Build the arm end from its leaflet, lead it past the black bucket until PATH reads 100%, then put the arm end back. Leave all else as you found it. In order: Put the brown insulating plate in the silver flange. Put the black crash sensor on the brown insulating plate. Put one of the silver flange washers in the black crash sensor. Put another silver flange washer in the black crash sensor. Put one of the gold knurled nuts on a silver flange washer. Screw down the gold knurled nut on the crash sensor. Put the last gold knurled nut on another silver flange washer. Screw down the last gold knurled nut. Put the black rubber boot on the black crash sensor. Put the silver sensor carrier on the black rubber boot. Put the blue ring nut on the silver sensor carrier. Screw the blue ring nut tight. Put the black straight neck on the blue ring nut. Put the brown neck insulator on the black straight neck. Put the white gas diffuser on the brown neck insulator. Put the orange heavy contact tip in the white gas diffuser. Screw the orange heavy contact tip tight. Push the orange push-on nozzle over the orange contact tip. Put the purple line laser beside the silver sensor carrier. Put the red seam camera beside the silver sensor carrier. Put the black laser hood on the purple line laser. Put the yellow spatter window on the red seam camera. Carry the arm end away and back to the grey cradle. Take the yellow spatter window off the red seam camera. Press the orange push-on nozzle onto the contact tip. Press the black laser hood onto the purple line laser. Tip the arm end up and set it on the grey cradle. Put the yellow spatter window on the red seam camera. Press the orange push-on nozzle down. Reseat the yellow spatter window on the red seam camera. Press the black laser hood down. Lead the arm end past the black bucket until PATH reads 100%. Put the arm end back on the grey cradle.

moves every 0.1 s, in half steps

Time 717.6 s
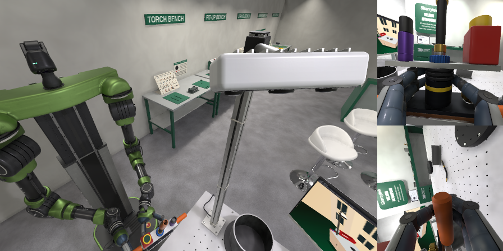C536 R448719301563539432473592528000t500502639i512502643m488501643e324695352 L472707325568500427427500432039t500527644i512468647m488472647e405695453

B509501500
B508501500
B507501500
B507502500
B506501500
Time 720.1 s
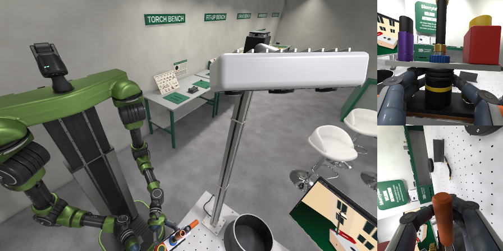C536 R464719293563539432473592528000t500502639i512502643m488501643e339695344 L488707316568500427427500432039t500527643i512468647m488472647e420695444

B510502500
B509501500
B509501500
B508501500
B507502500
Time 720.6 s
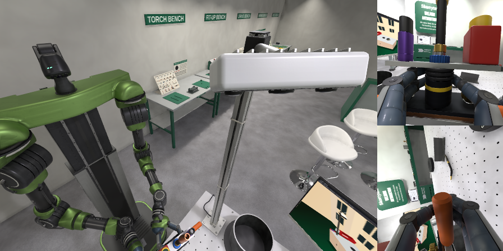C536 R468719290563539433473592528000t500502639i512502643m488501643e343695341 L492707314568500427427500432039t500527643i512468647m488472647e424695442

B506501500
B505501500
B504501500
hold
hold
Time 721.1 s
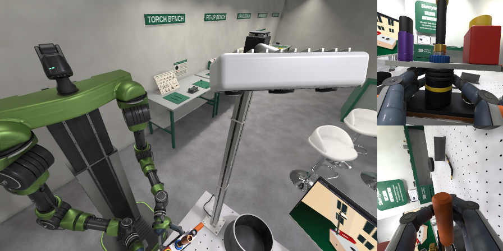C536 R470719289563539433473592528000t500502639i512502643m488501643e346695340 L494707313568500427427500432039t500526643i512468647m488472647e427695441

B501500500
B503500501
B505501501
B507501500
B509501500
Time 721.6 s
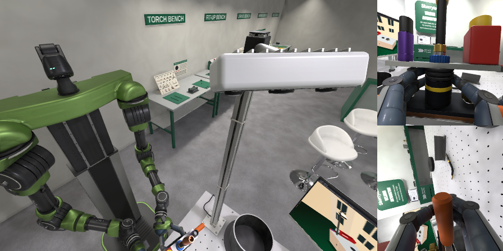C536 R472719288563539433473592528000t500502639i512502643m488501643e347695339 L496707312568500427427500432039t500527643i512468647m488472647e428695440

B510501500
B510502500
B510502500
B509502500
B508502500
